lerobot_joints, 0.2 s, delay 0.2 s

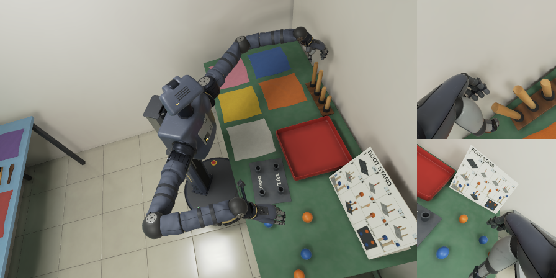R joints -20 113 26 114 102 -49 15, 500 -331 302, 0 0 -100, 94 34 0, 96, tips 15 -12 123, 21 106 124, 4 106 125, -13 107 122, -28 104 102. L joints 101 75 -97 65 -99 59 -164, 576 642 248, 0 0 -100, -91 -41 0, 52, tips 15 -14 125, 21 -80 126, 4 -81 125, -12 -81 122, -27 -83 109. Torso joints 697. Base. Camera 599 -632 1489, -33 43 -84, 93 31 -21
{"right_j1.pos": -20.4, "right_j2.pos": 112.5, "right_j3.pos": 25.8, "right_j4.pos": 113.5, "right_j5.pos": 101.7, "right_j6.pos": -49.0, "right_j7.pos": 15.5, "right_grip.pos": 100, "right_thumb_x.pos": 14.9, "right_thumb_y.pos": -12.1, "right_thumb_z.pos": 123.0, "right_index_x.pos": 21.1, "right_index_y.pos": 105.7, "right_index_z.pos": 124.2, "right_middle_x.pos": 3.9, "right_middle_y.pos": 106.3, "right_middle_z.pos": 125.3, "right_ring_x.pos": -12.5, "right_ring_y.pos": 106.7, "right_ring_z.pos": 121.6, "right_little_x.pos": -28.2, "right_little_y.pos": 104.4, "right_little_z.pos": 102.2, "left_j1.pos": 101.4, "left_j2.pos": 74.8, "left_j3.pos": -96.8, "left_j4.pos": 64.6, "left_j5.pos": -98.7, "left_j6.pos": 59.0, "left_j7.pos": -164.2, "left_grip.pos": 54, "left_thumb_x.pos": 15.1, "left_thumb_y.pos": -13.6, "left_thumb_z.pos": 124.5, "left_index_x.pos": 21.0, "left_index_y.pos": -80.2, "left_index_z.pos": 125.6, "left_middle_x.pos": 4.1, "left_middle_y.pos": -80.7, "left_middle_z.pos": 125.2, "left_ring_x.pos": -12.4, "left_ring_y.pos": -80.9, "left_ring_z.pos": 121.6, "left_little_x.pos": -27.2, "left_little_y.pos": -82.9, "left_little_z.pos": 109.0, "t1.pos": 696.8, "forward.pos": 0.0, "left.pos": 0.0, "turn_left.pos": 0.0}

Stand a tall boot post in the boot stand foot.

{"right_j1.pos": -20.4, "right_j2.pos": 112.5, "right_j3.pos": 25.8, "right_j4.pos": 113.5, "right_j5.pos": 101.7, "right_j6.pos": -49.0, "right_j7.pos": 15.5, "right_grip.pos": 100, "right_thumb_x.pos": 14.9, "right_thumb_y.pos": -12.0, "right_thumb_z.pos": 123.1, "right_index_x.pos": 21.1, "right_index_y.pos": 105.6, "right_index_z.pos": 124.3, "right_middle_x.pos": 3.9, "right_middle_y.pos": 106.3, "right_middle_z.pos": 125.3, "right_ring_x.pos": -12.6, "right_ring_y.pos": 106.7, "right_ring_z.pos": 121.6, "right_little_x.pos": -28.2, "right_little_y.pos": 104.3, "right_little_z.pos": 102.2, "left_j1.pos": 98.7, "left_j2.pos": 74.9, "left_j3.pos": -97.3, "left_j4.pos": 64.7, "left_j5.pos": -98.3, "left_j6.pos": 56.0, "left_j7.pos": -163.6, "left_grip.pos": 54, "left_thumb_x.pos": 15.2, "left_thumb_y.pos": -13.3, "left_thumb_z.pos": 124.6, "left_index_x.pos": 21.0, "left_index_y.pos": -80.4, "left_index_z.pos": 125.6, "left_middle_x.pos": 4.1, "left_middle_y.pos": -80.9, "left_middle_z.pos": 125.4, "left_ring_x.pos": -12.5, "left_ring_y.pos": -80.8, "left_ring_z.pos": 121.6, "left_little_x.pos": -27.2, "left_little_y.pos": -83.0, "left_little_z.pos": 109.0, "t1.pos": 696.8, "forward.pos": 0.0, "left.pos": 0.0, "turn_left.pos": 0.0}
